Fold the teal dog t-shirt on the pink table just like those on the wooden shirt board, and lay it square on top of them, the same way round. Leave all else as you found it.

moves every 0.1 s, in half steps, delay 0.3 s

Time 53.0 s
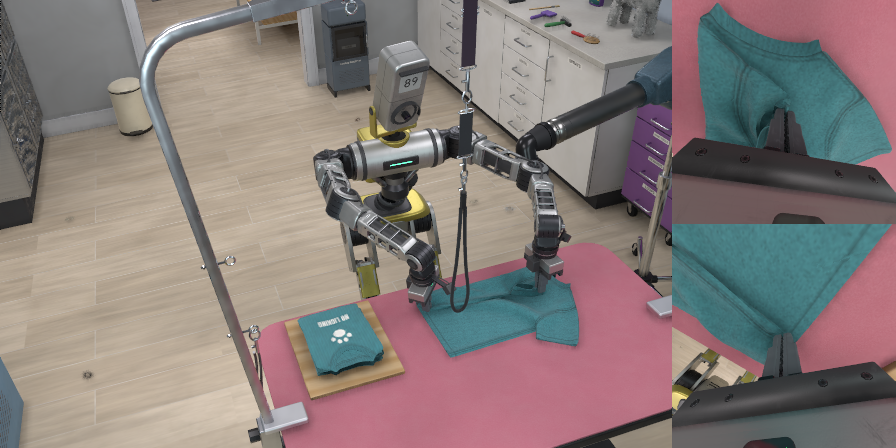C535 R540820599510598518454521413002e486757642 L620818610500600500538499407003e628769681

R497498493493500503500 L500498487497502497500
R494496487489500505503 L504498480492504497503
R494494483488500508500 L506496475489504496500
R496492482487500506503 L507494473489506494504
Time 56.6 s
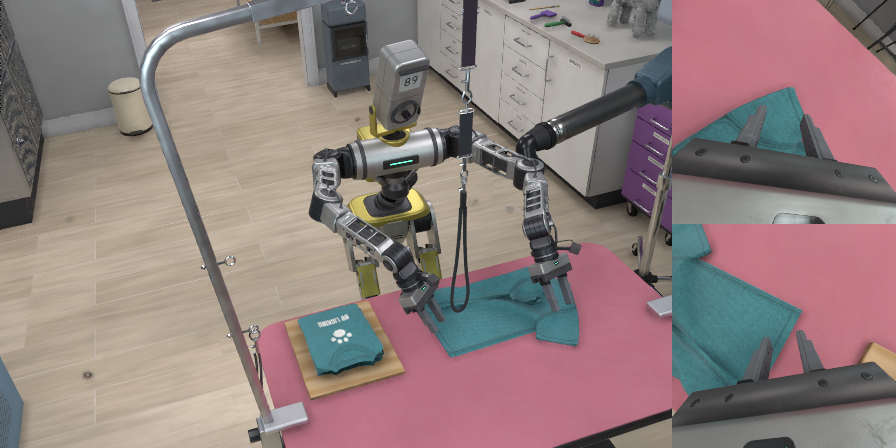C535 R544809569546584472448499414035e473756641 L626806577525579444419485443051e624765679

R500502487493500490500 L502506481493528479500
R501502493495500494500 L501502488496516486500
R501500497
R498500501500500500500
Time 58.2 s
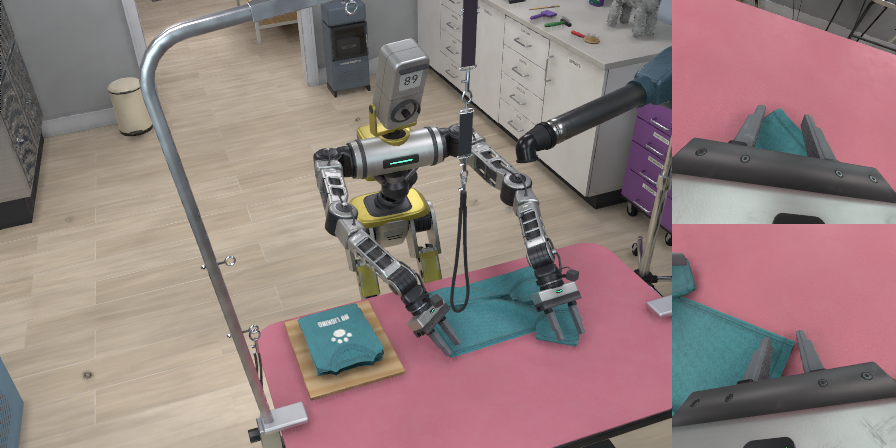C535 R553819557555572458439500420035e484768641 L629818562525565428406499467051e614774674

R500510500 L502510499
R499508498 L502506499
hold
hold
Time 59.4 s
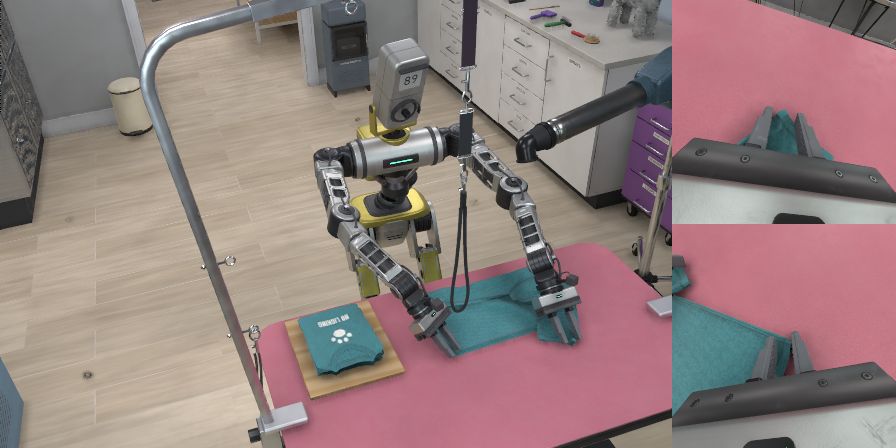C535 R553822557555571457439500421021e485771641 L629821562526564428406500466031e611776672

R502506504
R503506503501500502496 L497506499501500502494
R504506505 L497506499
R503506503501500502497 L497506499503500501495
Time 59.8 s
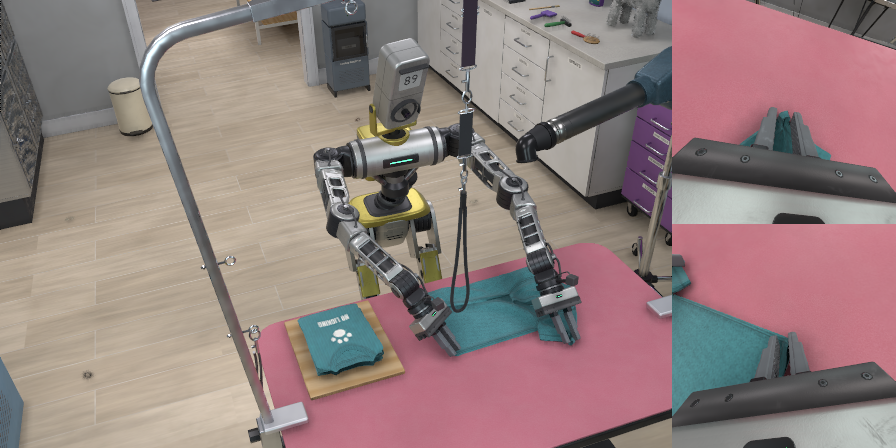C535 R554822558555571457438500421014e484770641 L629821562526564427406500467021e611776673

R504506505
L496506500501502502497
R504506505
R504506505502498499495
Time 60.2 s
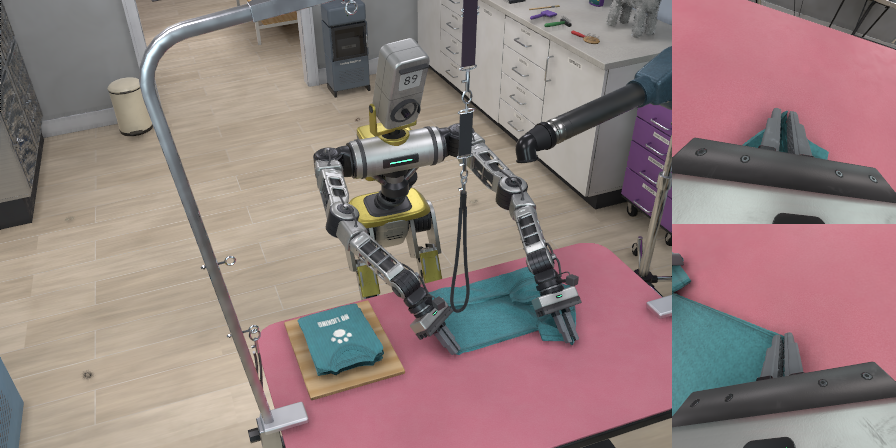C535 R554822558555572457438500421004e484770641 L629821562526564428406500466010e611776672

R504506505
R502506505
hold
hold
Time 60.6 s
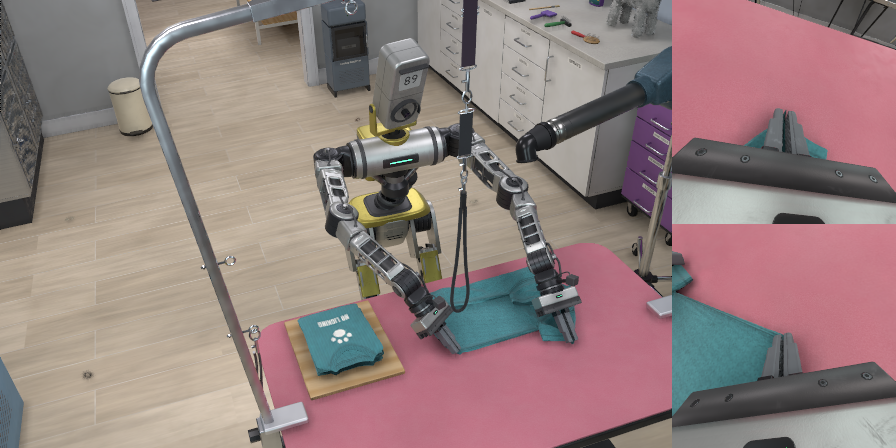C535 R555822559555571457439500421002e484770641 L629821562525564427406500467006e611776673

hold
R501498502500498504500 L496492500
R501490502499496507500 L496476502
R499482503499496507500 L498460505500500500495
R497476503497494508500 L498452510
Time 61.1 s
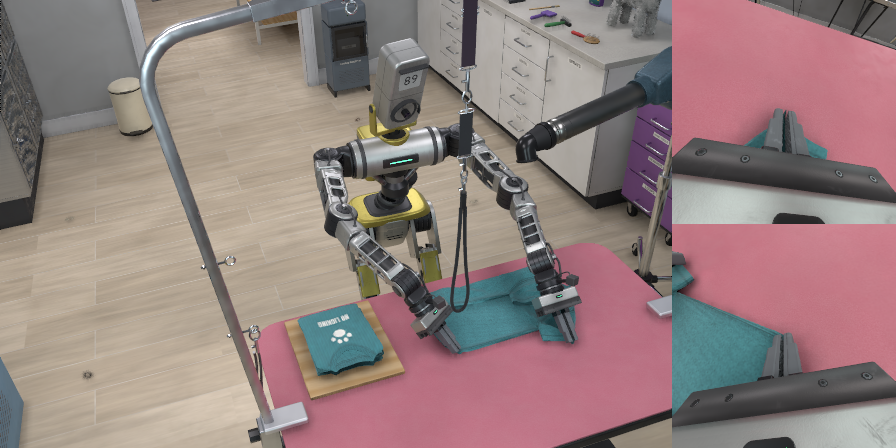C535 R555822559555571457439500421002e483769641 L629821562525564427406500467006e611776673

R496474506496492511500 L496448515499502498500
R495476509495492513500 L494446520
R495476513495492513500 L494446529498502501500e550464528
R494476516495492513500e490464502 L490446535e550464532
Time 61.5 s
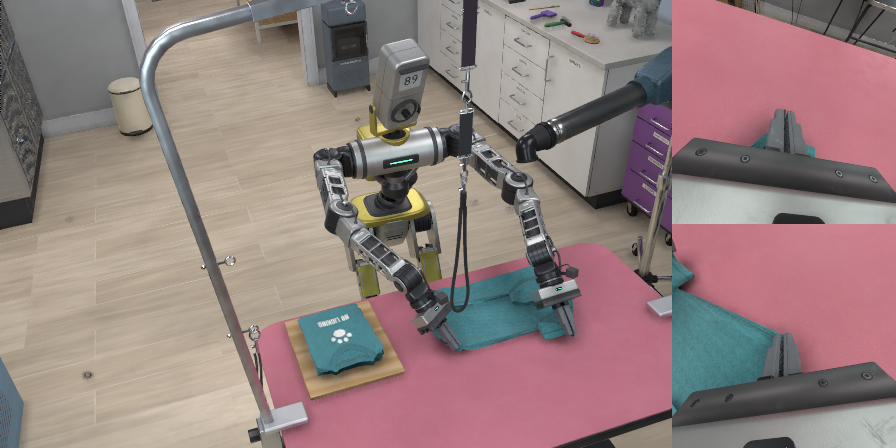C535 R555818560553574458441496419002e483767641 L628815563525564428406500467003e616773674

R494476520495492513500 L488450545
R493476523495492513500 L484452551500502500500
R490482526495492513500 L484458556497502499500
R488484527496490515500 L483464558
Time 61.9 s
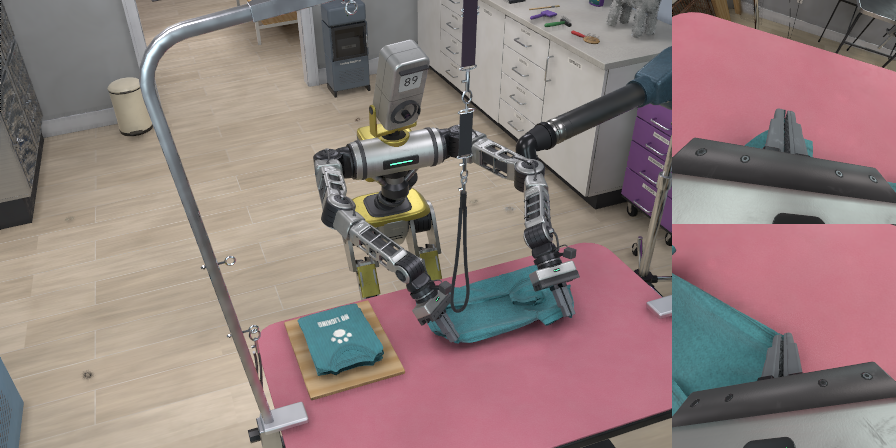C535 R554813562548577458447487416002e482761641 L627803568524563426405500468003e626766680

R489486529496490515500 L481474564500502500500
R489490529495490513500 L480480566500502500500
R490494531495492513500 L479488569
R488498532496492515500 L479494569500502500500
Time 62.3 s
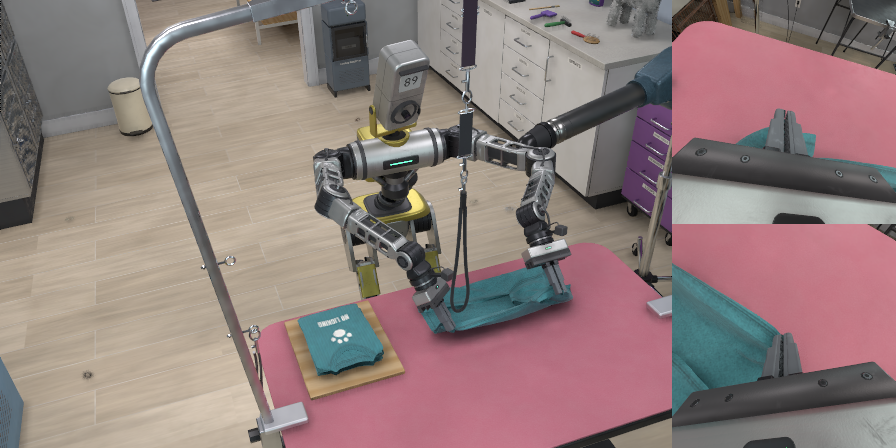C535 R552809568543580458454479414002e478753641 L623794580524562425405500469003e635761689

R488500532496490515500 L479502569
R488504532495490513500 L481510568498502501500
R489508529495492513500 L479520565
R491512528495492513500 L482526561500502500500
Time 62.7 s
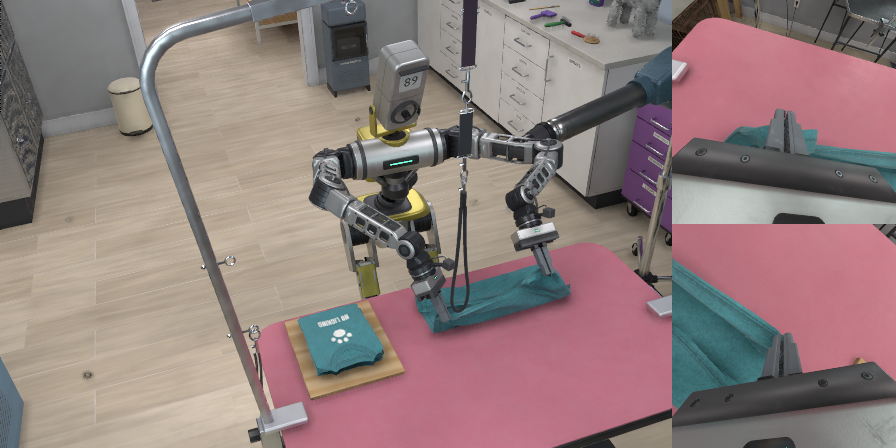C535 R549807574537583458462472412002e475746643 L619791595523562425405500470003e643760698

R492514526496490515500 L483534558499502498500e518508534
R491518524496490515500 L485540553
R492520521495490513500 L486542546500502500500
R492522517495492513500e500500500 L489546538500502500500
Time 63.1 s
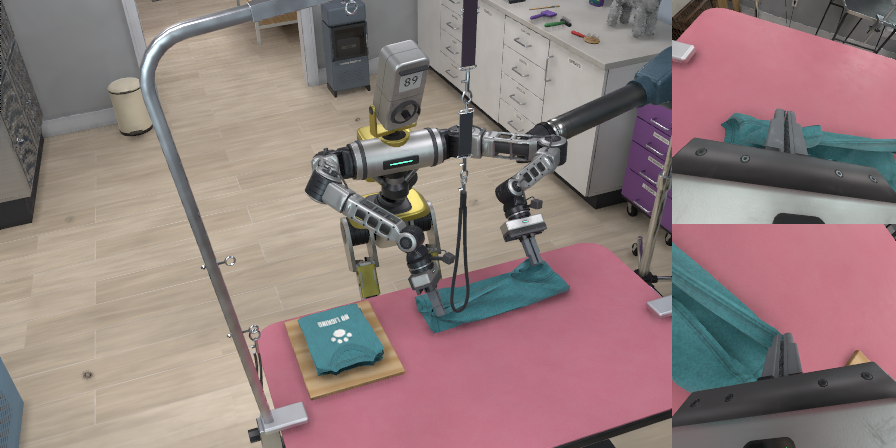C535 R547809581532584457471465411002e473742644 L615794609523561424404499471003e648762707

R495522513495492513500e501508497 L490548531
R496522511497492512500e503512497 L491548524
R497522508496492511500e503512497 L494546516500502500500
R498520505496494511500e503512497 L496542511
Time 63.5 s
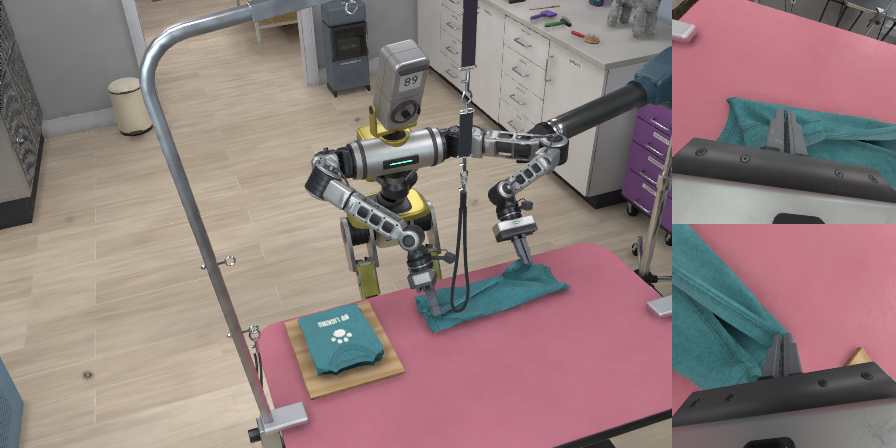C535 R545813585526586456481460410002e473740645 L612803619522560423404500472003e651765712

R500516504497496508500e505512496 L499536507497502499500
R501512502498496505500e500514496 L499528503
R500506500 L500516500
R497504499499498503500 L500506500
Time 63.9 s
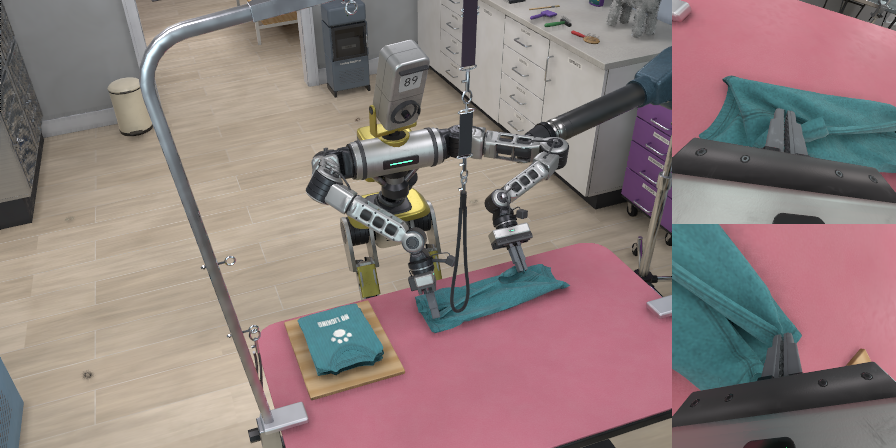C535 R545817587521587455489456411002e474743644 L611812623521560423404500473003e652769714

hold
R500500500
R502498499 L501494497
R502486495500504496500 L505466487
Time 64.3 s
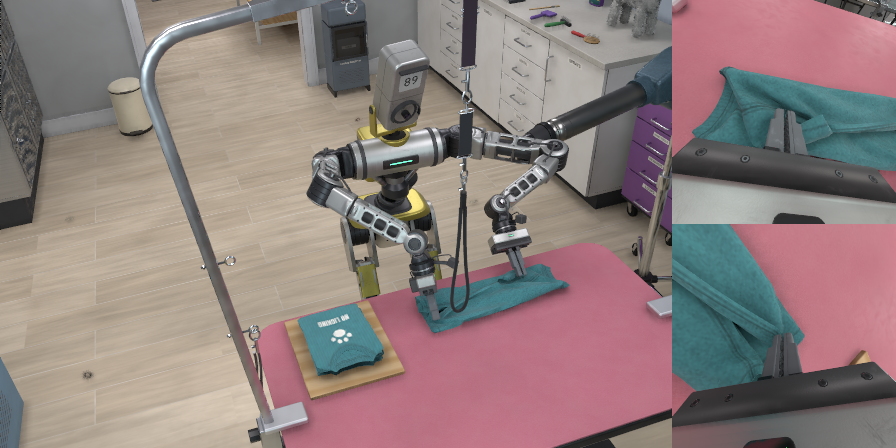C535 R545819587520587454492455411002e474745643 L611816624521559422404500474003e652771714

R503474492501506493500 L508438474
R502468490500508491500 L508426465500498500500
R503470488500506491500 L511430462
R506474484500506491500 L513436457500498500500
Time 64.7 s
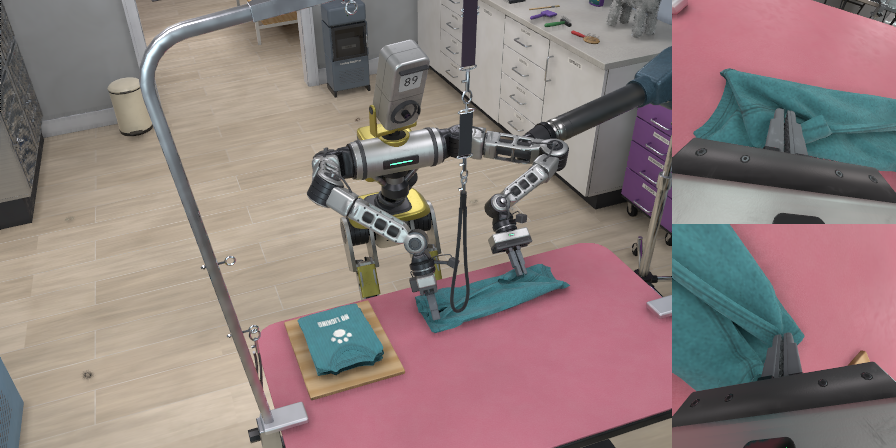C535 R545818587520586454491455411002e474744643 L611814623521559422404500474003e652770714

R507476481500508491500 L515444451
R508478479501508488500 L516448444
R509480476502510486500 L518454439500498500500
R510484474501510484500 L521456431e475474461
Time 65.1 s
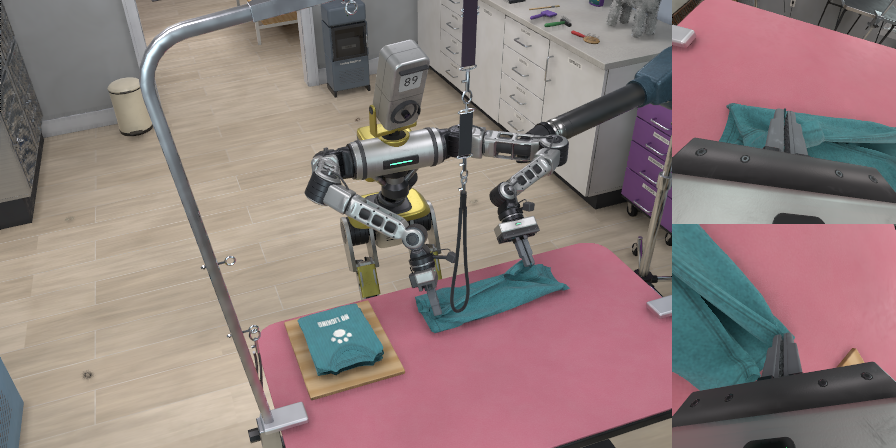C535 R546812584523585453484456412002e473743644 L613799615522559422404500472003e650764710

R511486471501510484500 L524462427
R510490469501510484500 L523470426
R512492468501508484500 L522482428498498501500
R512504468501508484500 L522508428
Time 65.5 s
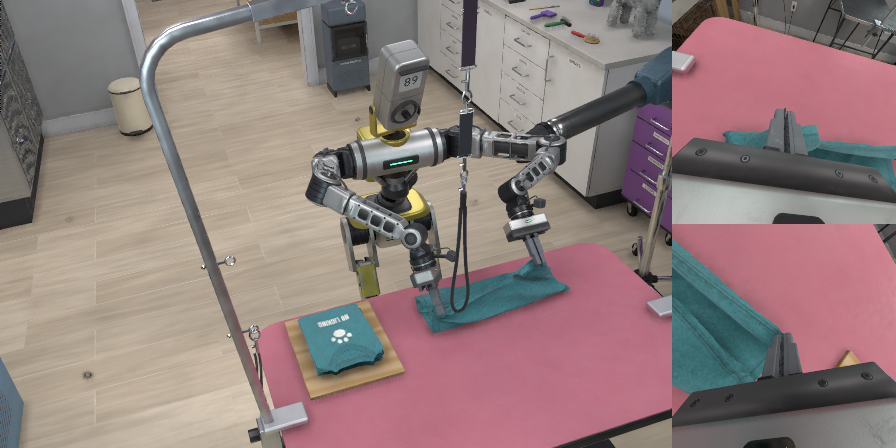C535 R548807579528583453473459413002e473745643 L617789601523559423404500471003e646759703

R513514466502508486500 L522536428
R513526466502508486500 L522562428499498498500
R512530468502506486500 L519574432
R508526474502506486500 L514570448
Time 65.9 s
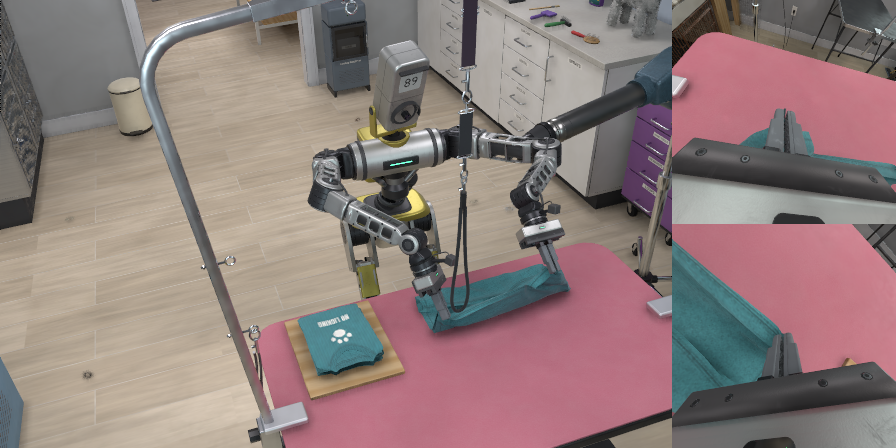C535 R550806573535580452463465414002e474749642 L622785586524559423405499470003e639758693

R506518484501506488500 L509552467
R501508497497500499500 L502526499496500500500
R496500511494494511500 L493504527493500499500
R492494521492492517500 L488492551492502497500
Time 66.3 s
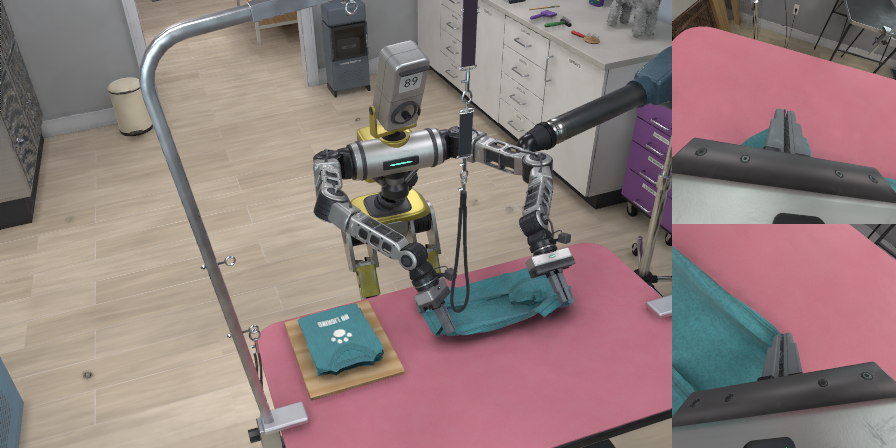C535 R552812566541578452456471415002e478757641 L626799572525559423405500469003e631765684

R488496527491492519500e494462505 L482492561492502497500
R486500528494492520500 L482502561489502496500
R488502527494492520500 L483514558488502497500
R490508526494492520500 L484524556488502497500
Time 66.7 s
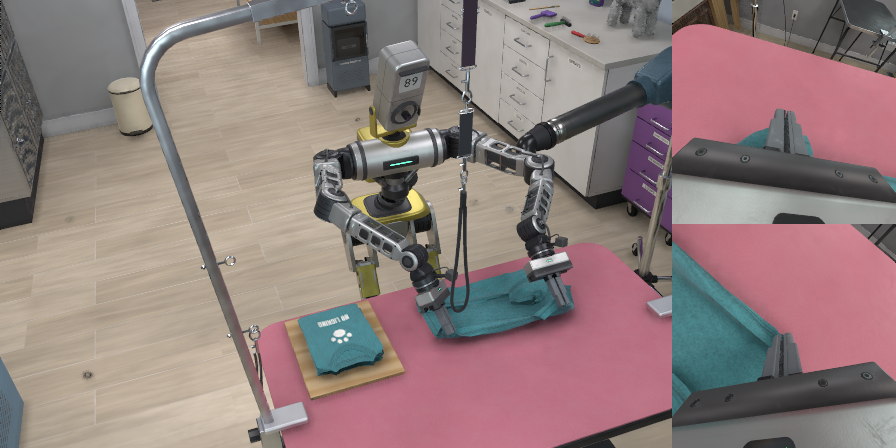C535 R552813567538578450460466415002e477755641 L625801576525555420405500470003e635767688

R489508525493492519500 L484526551487502495500
R488510523495492518500 L485526544489504496500
R490512522494490516500 L488524541493502499500
R494512520494488516500 L488524536495502498500
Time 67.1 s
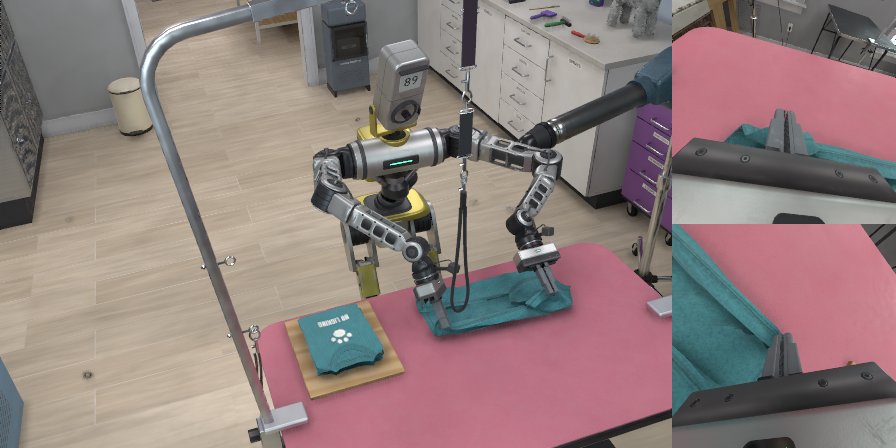C535 R549813573530580448470456415002e477749642 L621803589525547416404499471003e643769697

R492514517494490516500 L489524534495502498500
R492518517494490516500e500502500 L492524530495502498500
R493518514493490514500e497510497 L492522526495502498500
R495510509495494509500e497508497 L493512514
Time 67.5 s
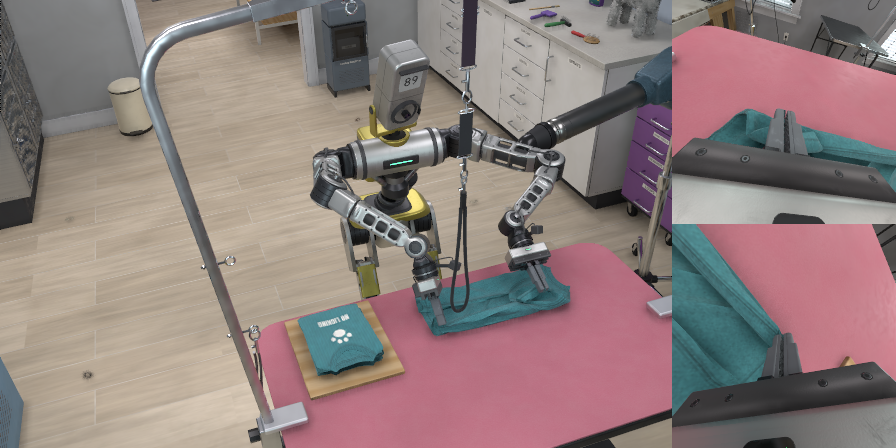C535 R547815578524581446482449416002e476746643 L618808598525541412404500473003e646774704

R499504503 L497504503
hold
hold
hold
